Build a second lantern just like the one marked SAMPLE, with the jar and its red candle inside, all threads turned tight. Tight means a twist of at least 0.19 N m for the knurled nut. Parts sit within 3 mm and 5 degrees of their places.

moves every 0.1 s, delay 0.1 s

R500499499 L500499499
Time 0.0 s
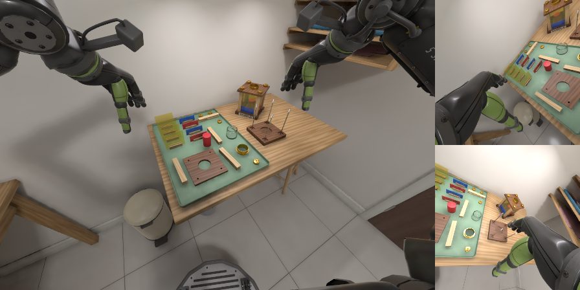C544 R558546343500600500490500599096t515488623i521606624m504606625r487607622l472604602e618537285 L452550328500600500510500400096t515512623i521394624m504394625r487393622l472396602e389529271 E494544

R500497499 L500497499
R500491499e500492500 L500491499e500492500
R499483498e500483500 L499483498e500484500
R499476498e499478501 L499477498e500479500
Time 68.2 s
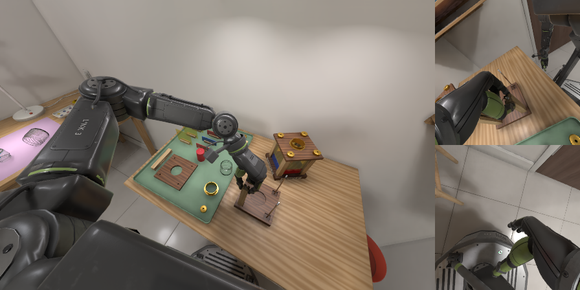C548 R571745184464576554550565443096t515488623i521606624m504606625r487607622l472604602e561619169 L528609298496599484412504548006t515470624i516442625m507455562r490457556l478459551e438548328 E519548

L501500500500512499500
L499501501502503501500
L497501502504488502500
L496501501505497501500
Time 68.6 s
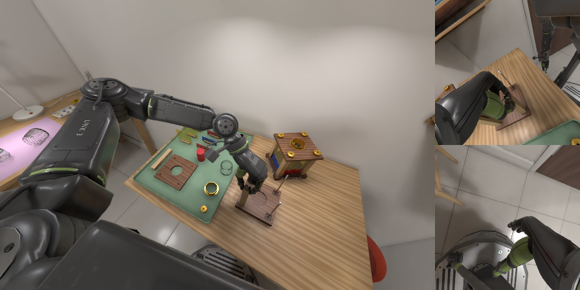C548 R571745184464576554550565443096t515488623i521606624m504606625r487607622l472604602e561619169 L529610298496598483412505548006t515470624i516442625m507455562r490457556l478459551e438548328 E519548

L498501500504512499500
L501501499501502497500e499500500
L503500499499487496500
L501499500499497498500t505467485
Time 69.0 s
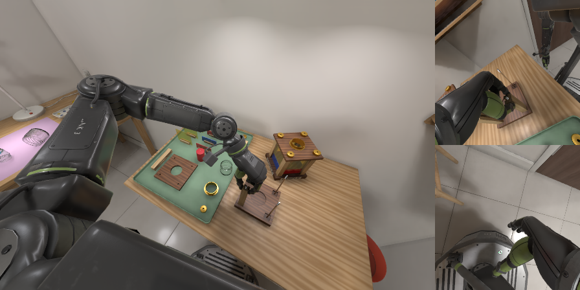C548 R571746184464576554550565443096t515488623i521606624m504606625r487607622l472604602e561619170 L528610298498599488412504548006t515470624i516442625m507455562r490457556l478459551e437547328 E519548

L499499500499513501500
L500500501498508502500
L500501501498496501500
L499500501499494501500
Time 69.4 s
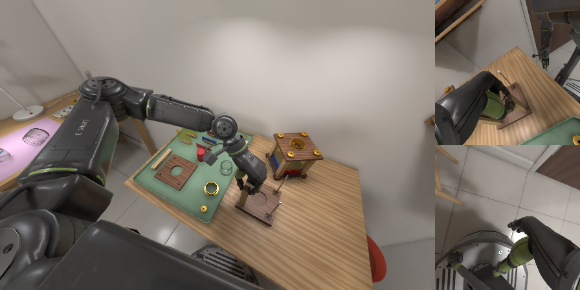C548 R571746184464576554550565443096t515488623i521606624m504606625r487607622l472604602e561619170 L528610298497599486414505551006t515470624i516442625m507455562r490457556l478459551e438548328 E519548

L499499500
hold
hold
L500501500
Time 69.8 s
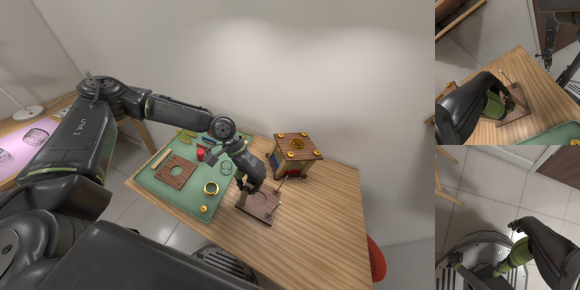C548 R571746184464576554550565443096t515488623i521606624m504606625r487607622l472604602e561619170 L528611298497599485411504546006t515470624i516442625m507455562r490457556l478459551e437548328 E519548

Lt503475490i504524489
L500501500t501491498i501509497
Lt500501500i500499500
Lt500503500i499497500
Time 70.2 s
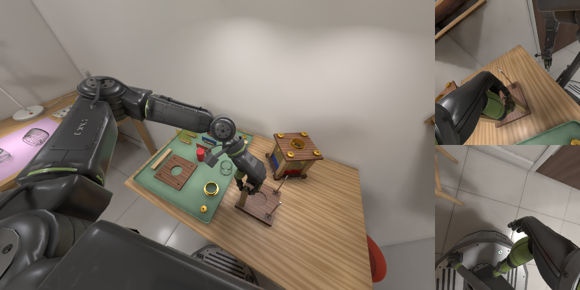C548 R571746184464576554550565443096t515488623i521606624m504606625r487607622l472604602e561619170 L528611298497599485411504546007t515470624i516442625m507455562r490457556l478459551e437548328 E519548

Lt500504500i499495500
Lt500507500i499490500m500501505r500502503l500500503
Lt500505500r500503504l500501503
Lt500501500i500495500m500501508r500502506l501503504
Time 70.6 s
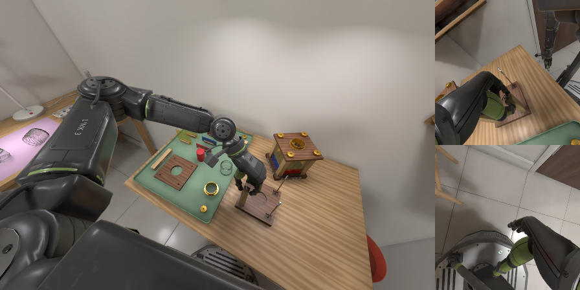C548 R571746184464576554550565443096t515488623i521606624m504606625r487607622l472604602e561619170 L528611298497599485411504546014t515475624i515436626m507456563r490457557l478459552e438548328 E519548

Lm500500505l501502505
Lm499499504l500500503
Lm499500502r500500502l500499503
Lm500500502r500500502l501500502
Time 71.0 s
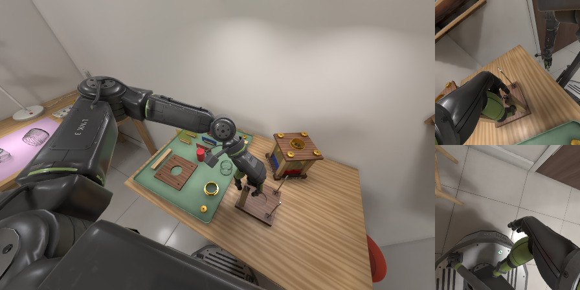C548 R571746184464576554550565443096t515488623i521606624m504606625r487607622l472604602e561619170 L528611298497599485411504546018t515476624i515430626m507456571r490460563l478461557e438548328 E519548

Lm500500502
L499497501m500500502r500500502
L499486501e498490499
L500475501500499500500i500499500
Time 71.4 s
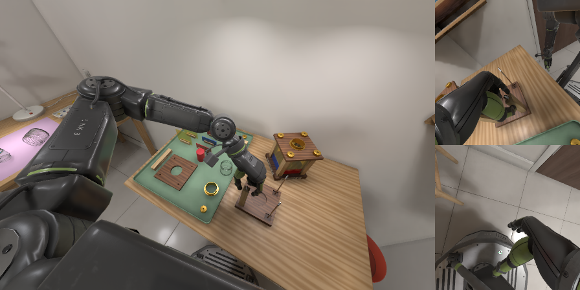C548 R571746184464576554550565443096t515488623i521606624m504606625r487607622l472604602e561619170 L528610298497599485411504546018t515476624i515430626m506456573r490460565l479461559e437548328 E519548

L502468507501495500500r500500501
L503468516501491500500
L505474525501486500500
L506484531501483500500e496485496
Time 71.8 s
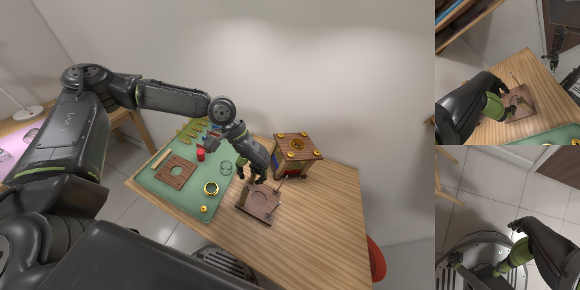C548 R571746184464576554550565443096t515488623i521606624m504606625r487607622l472604602e561619170 L530597303499599486407504537018t515476624i515429626m506457574r490460566l479461559e435541326 E519548

L507491535502482500500e498485496
L506495536502481500500e500488497
L504499536502481501500e498489497
L502503536502481501500
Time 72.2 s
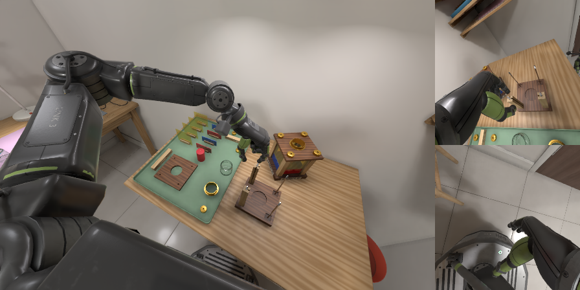C548 R571746184464576554550565443096t515488623i521606624m504606625r487607622l472604602e561619170 L533593318502599488401503510018t515476624i515429626m506457574r490460566l479461559e434535325 E519548

L502506537502481500500
L501509537503481500500
L498513538503481501500
L497515538502481501500e508493500
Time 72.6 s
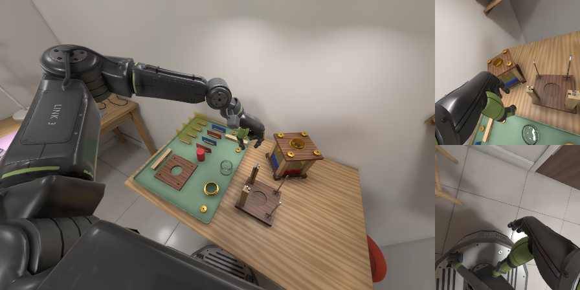C548 R571745184464576554550565443096t515488623i521606624m504606625r487607622l472604602e561619169 L533597335504600492402503481018t515476624i515429626m506457574r490460566l479461559e435532324 E519548

L496517538502481501500
L495518538502481501500
L492521539502481502500
L490521539502481502500
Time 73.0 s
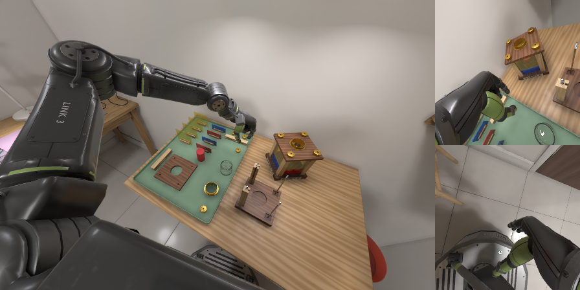C548 R571745184464576554550565443096t515488623i521606624m504606625r487607622l472604602e561619169 L531605352504600495411502454018t515476624i515429626m506457574r490460566l479461559e438531325 E519548

L489522539502481502500e507515505
L489522539502481501500e507518506
L487523538501482501500e510515505
L487523536501483502500e509519505
